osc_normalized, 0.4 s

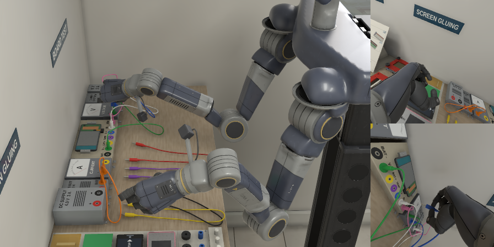R 624 -276 145, 13 -76 -64, 99 14 3, 0, tips 18 36 106, 19 56 108, 6 45 63, -10 42 56, -22 42 51. L 514 296 243, 50 -63 -59, -79 -62 0, 14, tips 17 -27 106, 17 -68 108, 6 -44 74, -10 -40 66, -21 -39 60. Base. Camera 430 1170 999, -3 -83 -55, -100 3 1

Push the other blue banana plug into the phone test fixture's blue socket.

[0.099, 0.032, -0.273, -0.273, -0.095, 0.536, 1.00, -0.001, 0.016, -0.008, 0.003, -0.014, -0.012, 0.000, 0.000, 0.000, 0.002, 0.007, -0.004, 0.000, 0.000, 0.000, 0.000, 0.000, 0.000, 0.000, 0.000, 0.000, 0.70, 0.000, 0.000, 0.000, 0.000, 0.000, 0.000, 0.000, 0.000, 0.000, 0.000, 0.000, 0.000, 0.000, 0.000, 0.000, 0.000, 0.000, 0.000]
